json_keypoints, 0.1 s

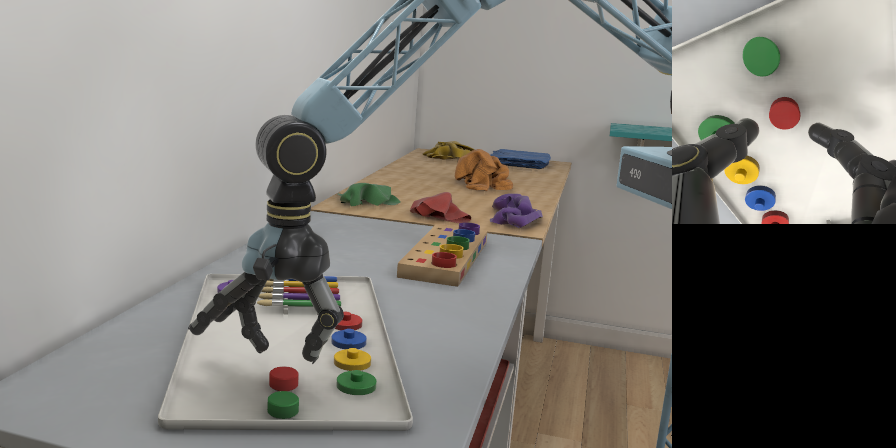R 840 191 71, 0 -1 -100, 87 -50 0, 53, tips 0 -39 176, 30 125 157, 0 37 178, -30 122 159. Base. Camera 962 1182 510, -18 -95 -25, -98 18 4
{"arm": {"points": [839.7, 192.0, 191.2, 808.2, 209.5, 71.2, 871.1, 173.0, 71.3], "thumb": [0.0, -39.1, 175.8], "index": [30.3, 124.6, 156.7], "middle": [0.0, 37.0, 177.9], "ring": [-30.3, 122.2, 159.3]}, "base": [0.0, 0.0, 0.000]}

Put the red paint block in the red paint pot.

{"arm": {"points": [840.2, 191.9, 188.2, 809.8, 210.1, 68.0, 872.7, 173.7, 68.5], "thumb": [0.0, -39.4, 175.8], "index": [30.3, 124.4, 156.9], "middle": [0.0, 37.1, 177.8], "ring": [-30.3, 124.7, 156.9]}, "base": [0.1, 0.0, 0.000]}
